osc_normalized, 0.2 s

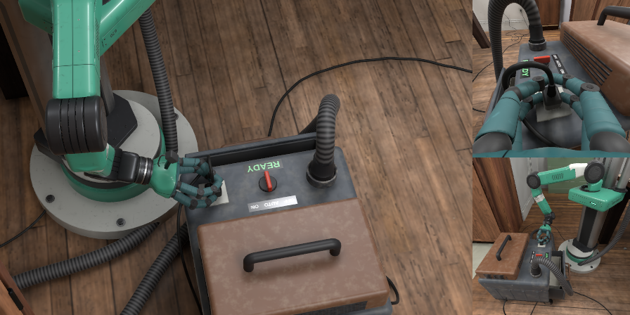R 435 -97 428, 79 50 -36, 54 -84 2, 0, tips 19 -4 144, 18 5 143, -18 20 145, -18 -20 145. Camera 989 -791 1932, -31 44 -84, 83 56 -2

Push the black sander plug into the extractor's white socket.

[-0.005, -0.003, 0.010, 0.000, 0.000, 0.000, 1.00, 0.000, 0.000, 0.000, 0.000, 0.000, 0.000, 0.000, 0.000, 0.000, 0.000, 0.000, 0.000]
